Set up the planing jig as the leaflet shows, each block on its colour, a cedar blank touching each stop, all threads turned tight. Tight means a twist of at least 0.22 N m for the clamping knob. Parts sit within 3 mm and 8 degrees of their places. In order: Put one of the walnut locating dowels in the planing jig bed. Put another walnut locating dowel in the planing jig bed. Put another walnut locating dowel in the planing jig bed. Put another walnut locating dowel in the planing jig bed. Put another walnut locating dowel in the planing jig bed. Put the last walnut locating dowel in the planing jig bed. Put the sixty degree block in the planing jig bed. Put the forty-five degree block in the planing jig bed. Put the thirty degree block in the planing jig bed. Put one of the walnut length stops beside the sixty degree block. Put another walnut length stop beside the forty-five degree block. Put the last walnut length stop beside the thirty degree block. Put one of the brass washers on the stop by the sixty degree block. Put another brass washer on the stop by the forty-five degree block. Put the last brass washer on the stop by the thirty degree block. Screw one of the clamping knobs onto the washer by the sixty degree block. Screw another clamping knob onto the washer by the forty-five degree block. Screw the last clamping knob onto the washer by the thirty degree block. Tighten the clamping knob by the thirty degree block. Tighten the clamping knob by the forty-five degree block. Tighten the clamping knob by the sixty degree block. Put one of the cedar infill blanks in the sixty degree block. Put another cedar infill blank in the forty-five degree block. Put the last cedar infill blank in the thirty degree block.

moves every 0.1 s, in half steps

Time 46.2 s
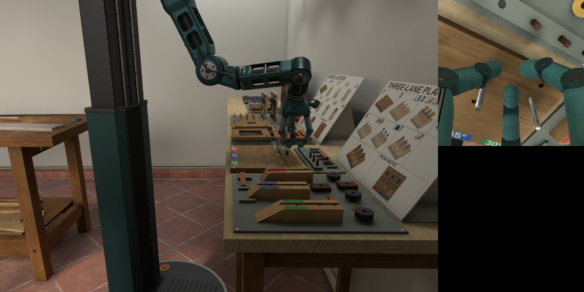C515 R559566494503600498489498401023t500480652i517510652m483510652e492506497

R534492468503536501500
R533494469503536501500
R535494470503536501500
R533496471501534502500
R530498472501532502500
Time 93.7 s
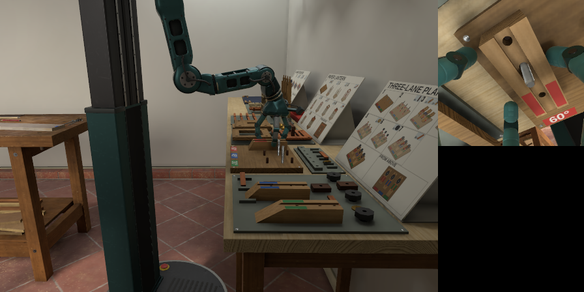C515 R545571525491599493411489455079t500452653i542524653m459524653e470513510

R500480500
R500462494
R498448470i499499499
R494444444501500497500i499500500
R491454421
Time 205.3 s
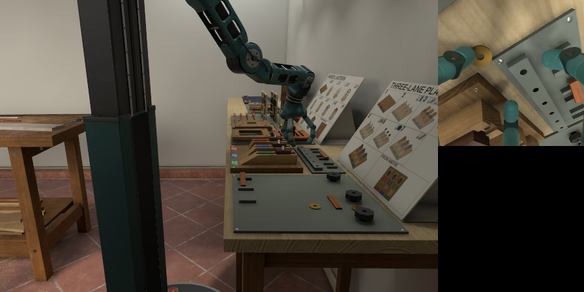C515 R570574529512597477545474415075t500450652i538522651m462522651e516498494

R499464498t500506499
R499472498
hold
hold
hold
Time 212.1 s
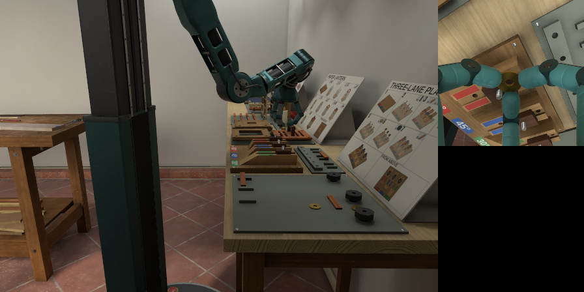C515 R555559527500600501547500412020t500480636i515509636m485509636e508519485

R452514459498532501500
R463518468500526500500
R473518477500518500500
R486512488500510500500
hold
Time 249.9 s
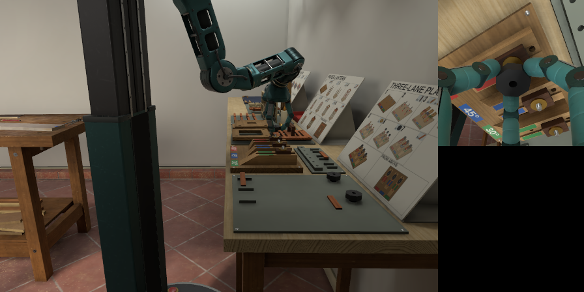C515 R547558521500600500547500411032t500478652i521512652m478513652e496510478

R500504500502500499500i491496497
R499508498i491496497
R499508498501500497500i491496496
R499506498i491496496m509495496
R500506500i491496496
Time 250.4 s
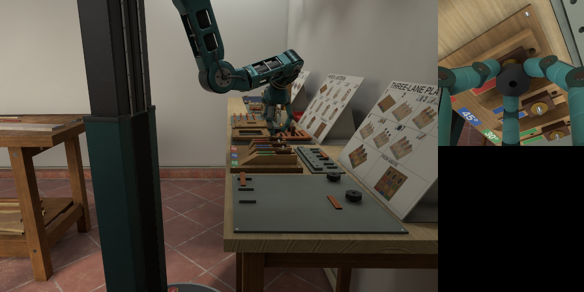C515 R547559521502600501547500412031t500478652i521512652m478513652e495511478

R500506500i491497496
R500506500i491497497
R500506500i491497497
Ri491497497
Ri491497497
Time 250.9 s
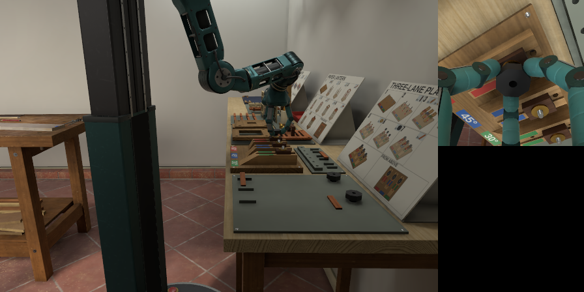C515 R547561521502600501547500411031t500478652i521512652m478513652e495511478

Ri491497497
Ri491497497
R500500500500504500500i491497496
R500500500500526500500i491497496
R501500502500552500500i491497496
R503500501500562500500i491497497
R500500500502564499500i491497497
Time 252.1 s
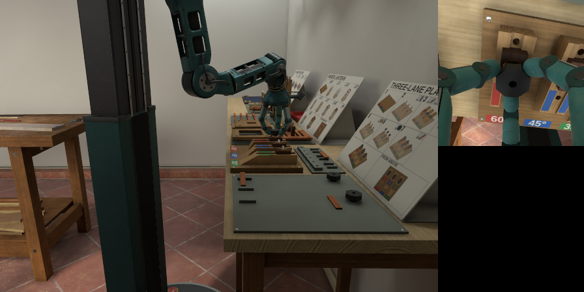C515 R548561521501600499456500410031t500478652i521512652m477513652e482514473

R500500500500558500500i491497497
R501500502500536500500i491497497
Ri491497496
R500500500500502500500i491497496
Ri490497496
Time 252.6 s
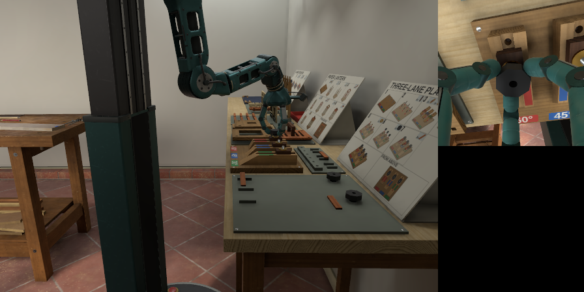C515 R548561521501600499433500426031t500478652i521512652m477513652e480514473

Rt500504498i493498497m507496497
Rt500501499i498499499m502499499
Rt500499500i501500500m499500500
Rt500499500i501501500m499501500
Rt500498500i502501500m499501500
Rt500497500i502501500m498501500
Rt500493500i505503500m495503500
Rt500492500i505503500m494503500
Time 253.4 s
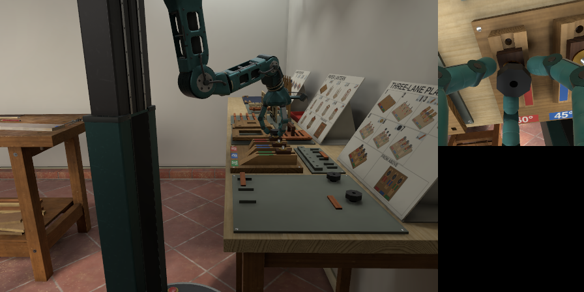C515 R548561521501600499433500426042t500472652i525515652m473515652e480514473

R500500500m496502500
Rt500496501m499500501
hold
hold
R500496500i501500501
R500480496500502500500
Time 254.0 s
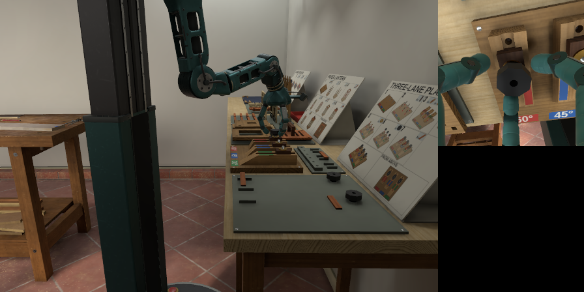C515 R548560521501600499433500426050t500467653i529516652m471517653e481514473

R503464486
R511462454500506500500
R519470422500508500500
R522484404500508500500
R524498398500510500500
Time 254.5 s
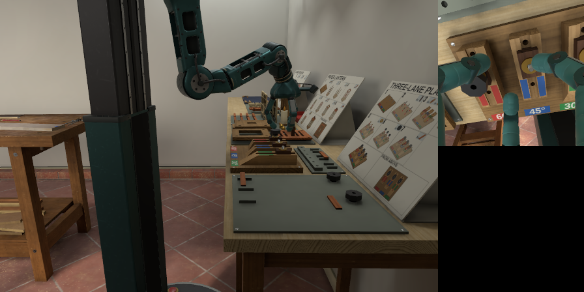C515 R552553503502600500428501430050t500467653i529517653m471517653e479514470

R526504398498510501500
R524508398498510501500
R524512398500510500500
R524514398498508501500
R526516398498508501500
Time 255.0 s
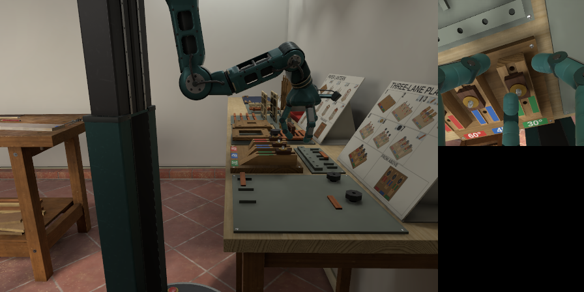C515 R559556475501600500422501437050t500467653i529517653m471517653e481514467

R526516398500510500500
R524518398500510500500
R524518398498510501500
R525520400498510501500
R525520400498510501500
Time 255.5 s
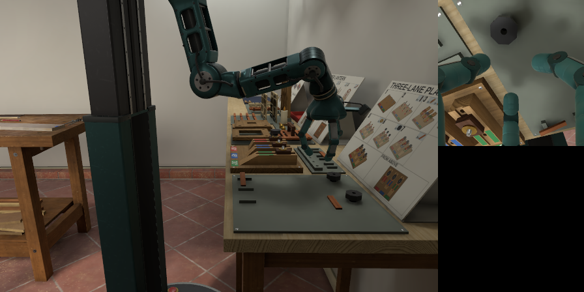C515 R567561447500600501417500445050t500467653i529517653m471517653e490512461

R524520398497510499500
R525520400499510498500
R523522406500508500500
R522520413498508501500
R516514430498506501500
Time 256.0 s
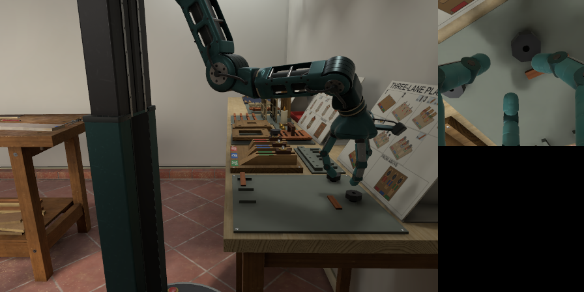C515 R573567421500600500412500452050t500467653i529517653m471517653e502507449

R511510454499504498500
R504504479
R500500496498502501500
hold
hold
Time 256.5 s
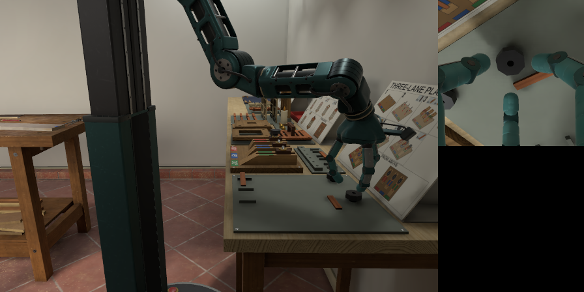C515 R574568417500600500411500454050t500467653i529517653m471517653e504505446

R503514501
R504530500
R502534499
R500532500
R498526501
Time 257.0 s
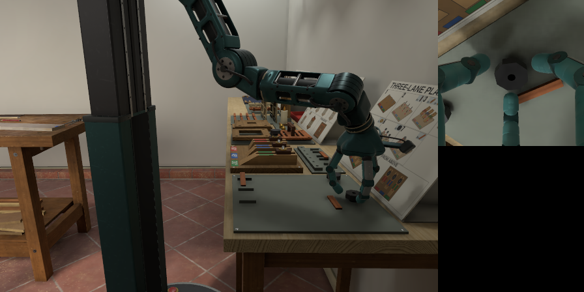C515 R575575417500600500411500454050t500467653i529517653m471517653e506504445

R500518500
R500508500
hold
hold
Rt500506500i495497500m505497500
hold
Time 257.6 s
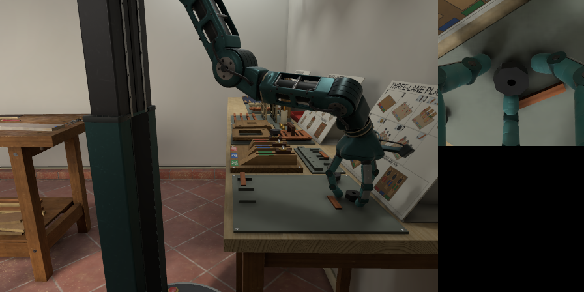C515 R575577417500600500411500454045t500470653i527516653m473515653e506504445

Rt500506500i495497500m505497500
Rt500506500i495497500m505497500
Rt500506500i495497500m505497500
Rt500506500i495497500m505497500
Rt500502499i497498499m503498499
Rt500505497i493496496m507496496
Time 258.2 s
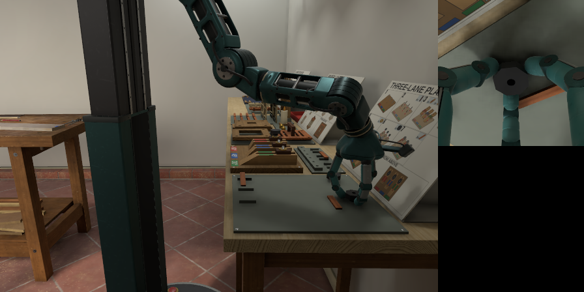C515 R575577417500600500411500454033t500476654i522513654m478513654e506504445

Rt500508496i489494494m511494494
hold
Rm510494496
hold
hold
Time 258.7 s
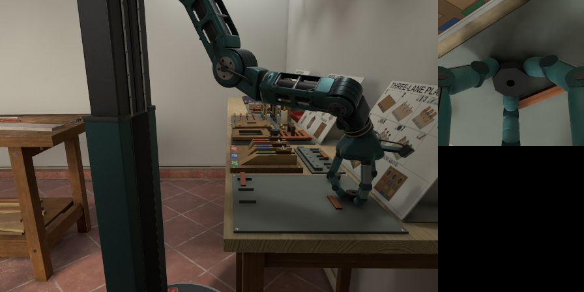C515 R575577417500600500411500454032t500477652i521512652m479512652e506504445

R499490503500498500500
R497478508500494500500
R493474525500486500500
R486474545500478500500
R480474561500470500500
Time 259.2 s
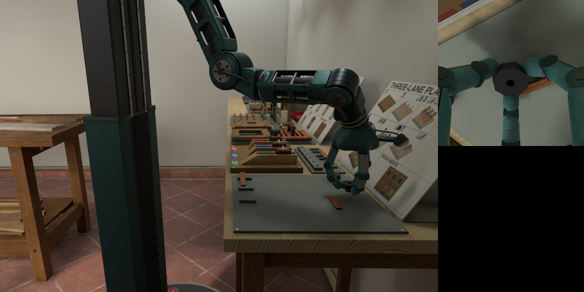C515 R573572422500600500417500445032t500477652i521512652m479512652e503506448

R476474571500466500500
R477476573500466500500
R477478573503466501500
R477478573503464501500
R477480573501464502500
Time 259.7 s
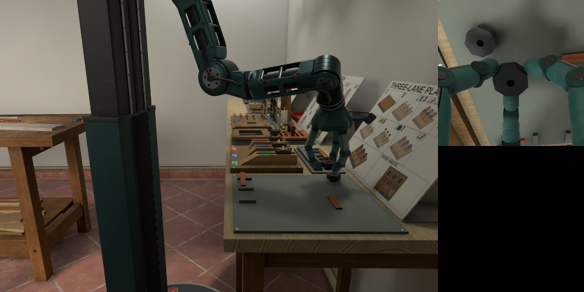C515 R566565442501600500440500420032t500477652i521512652m479512652e496510456

R477482575501466502500
R475482576500466500500
R475482576502464499500
R475482576503464501500
R477484573501466502500
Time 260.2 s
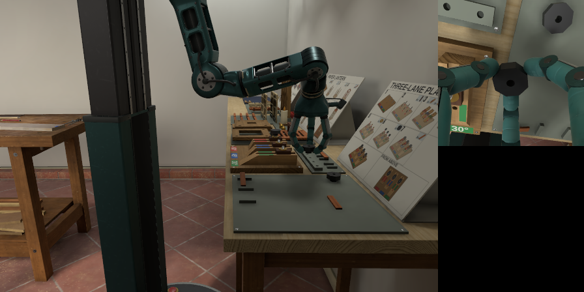C515 R559560463501600500470500405032t500477652i521512652m479512652e490512463

R477486573501466502500
R477486575503466501500
R475486576503466501500
R474488576500464500500
R475490576500464500500
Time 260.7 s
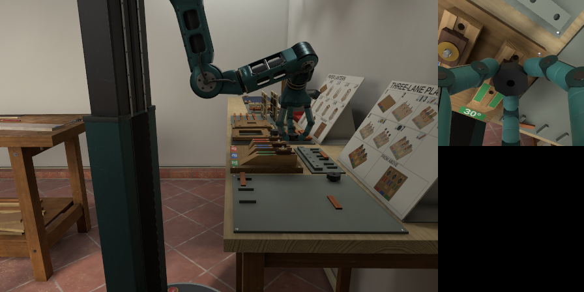C515 R552556483500600500503500400032t500477652i521512652m479512652e488513467

R477496575501466502500
R479500569503468501500
R483510553503474501500
R489516535502482499500
R494510518500490500500t500508497i491495497m510493496
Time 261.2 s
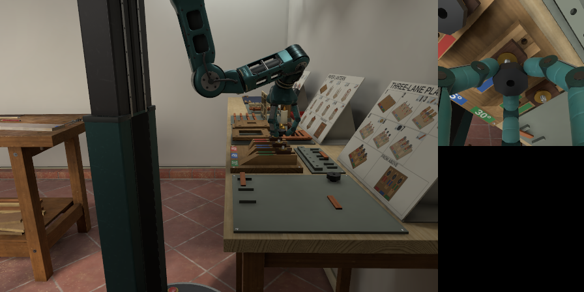C515 R547557500500600500529500404032t500477652i521512652m479512652e488513471

hold
hold
hold
R499506498503500497500
R499510498504500494500
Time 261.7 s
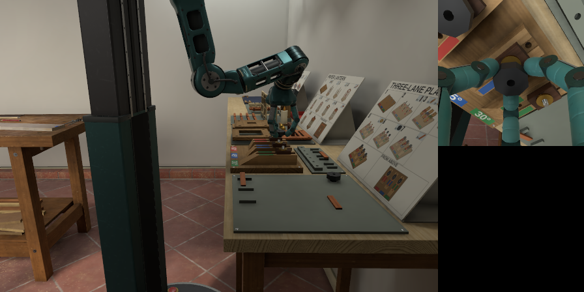C515 R546558500501600500531500405032t500477652i521512653m479512653e488513471

R499508498
R499506498
R500508500
R500508500
R500506500
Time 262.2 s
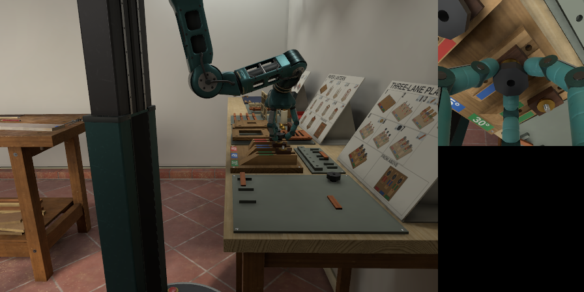C515 R546560500502600501531501405032t500477652i521512653m479512653e486513470

R500504500
hold
hold
R502500499500528500500
R502500499500554500500
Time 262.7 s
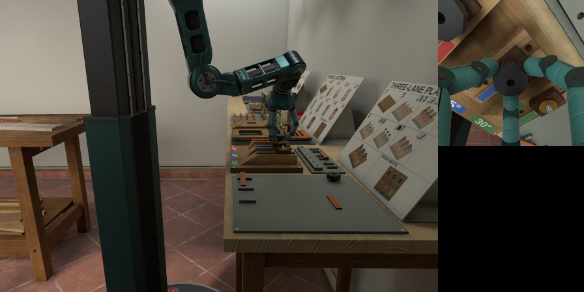C515 R546561500502600501522500403032t500477652i521512653m479512653e485513470

R502500499502562499500
R500500500501564497500
R500500500499564498500
R502500499500564500500
R502500499502564499500
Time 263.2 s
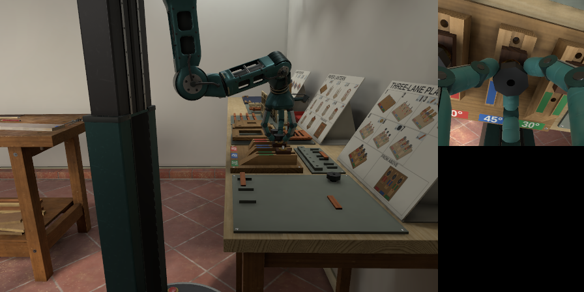C515 R546561500502600500463500407032t500477652i521512653m479512653e475514468

R500500500501564497500
R500500500499562498500i491495496m510493496
R502502499499558498500m510493496
R502500499499536498500m510493496
Rm510493496
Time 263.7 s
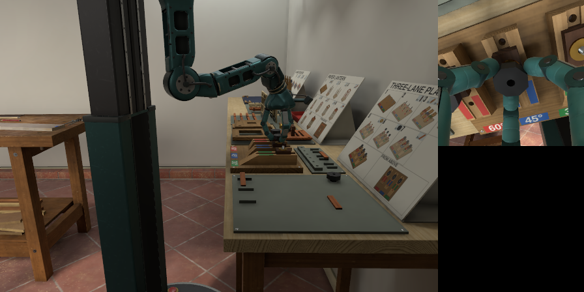C515 R546561500503600498422501438032t500477652i521512653m479512653e470514467

R503500501500502500500m510493496
Rm510493496
R502500499m510493495
Rt500506498i493496497m507495497
Rt500502499i498499499m503498499
Rt500499500i501500500m499500500
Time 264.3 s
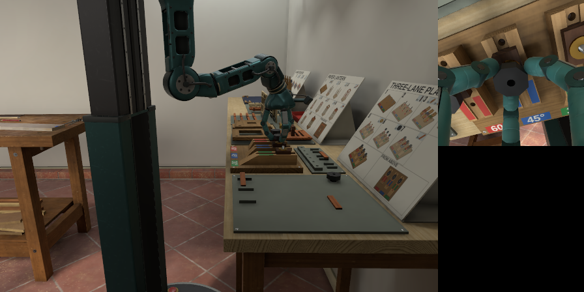C515 R546561500503600498421501439034t500476653i522513653m478513653e470514467

Rt500499500i501501500
Rt500498500i502501500m499501500
R500502500t500497500i502501500m499501500
Rt500494500i505503500m496502500
Rt500494500i505503500m494503500
Rt500495500m496502500
hold
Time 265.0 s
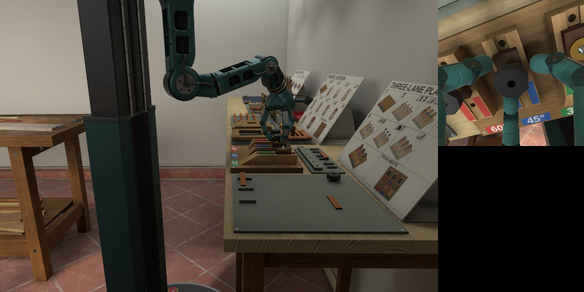C515 R547561500503600498421501439047t500469653i528516653m472516653e470514467

hold
hold
R500496500
R500480500501500502500
R504462494
R515458474501500502500
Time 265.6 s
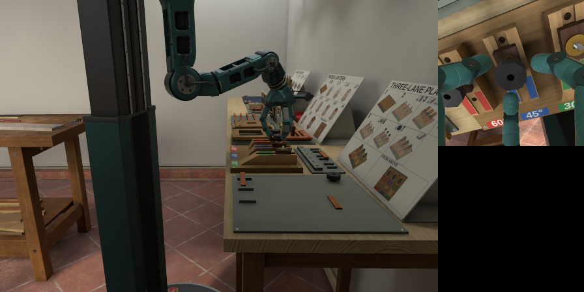C515 R547557499502600499421501439049t500468653i528516653m471516653e471514467

R524464455502500504500
R525480452
R519498462501500502500
R511502480501500502500
hold
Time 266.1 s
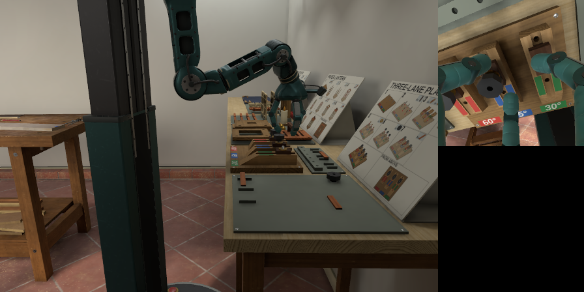C515 R552552489500600500421500439049t500468653i528516653m471516653e476514468

hold
hold
R500502500
R502502499 B499500500
R506500498 B497500500
